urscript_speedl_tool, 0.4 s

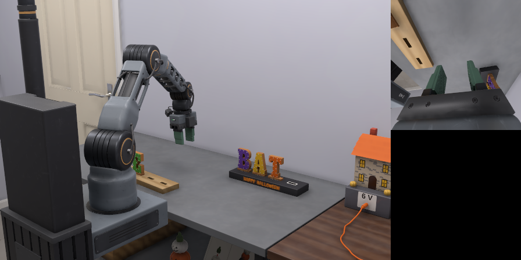R -49 533 1821, 5 100 -4, 69 -1 73, 46. Base. Camera 679, 0 26 96, 100 2 0

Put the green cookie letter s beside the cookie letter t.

speedl(in_tool([0.247, -0.103, -0.016, 0.01, -0.06, 0.02]), a=5)
rq_move(131)
set_base([0.000, 0.000, 0.000])
